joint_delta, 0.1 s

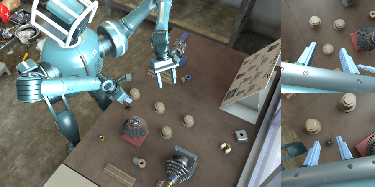R joints 134 11 -116 120 -60 30 7, 310 97 99, 5 50 -87, 100 -9 1, 40. L joints -16 129 37 119 -63 65 33, 425 237 206, 40 -11 -91, -27 -96 -1, 57. Torso joints 258. Base. Camera 973 -362 1172, -47 39 -79, 63 78 0

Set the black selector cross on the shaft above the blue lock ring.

R502460456515454434547500 B500500500
